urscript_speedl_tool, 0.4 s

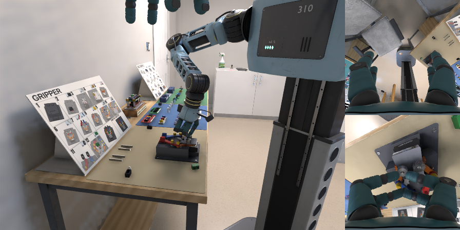R 49 341 718, -18 98 10, -50 0 -87, 9, tips 19 -13 109, 19 13 109, -19 5 106, -19 -5 106. L -17 -47 294, 0 100 0, -50 0 87, 112, tips 19 66 131, 19 -66 131, -19 -66 131, -19 66 131. Base. Camera 401, 0 33 94, 100 0 0

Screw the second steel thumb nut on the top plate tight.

speedl(in_tool([0.017, -0.041, -0.004, 0.42, 0.01, 1.96]), a=5) # right
rq_move(255) # right
set_thumb([0.000, 0.000, 0.000]) # right
set_index([0.000, 0.000, 0.000]) # right
set_middle([0.000, 0.001, 0.004]) # right
set_ring([0.000, -0.001, 0.004]) # right
speedl(in_tool([0.000, 0.000, 0.000, 0.00, 0.00, 0.00]), a=5) # left
rq_move(0) # left
set_thumb([0.000, 0.000, 0.000]) # left
set_index([0.000, 0.000, 0.000]) # left
set_middle([0.000, 0.000, 0.000]) # left
set_ring([0.000, 0.000, 0.000]) # left
set_base([0.000, 0.000, 0.000])
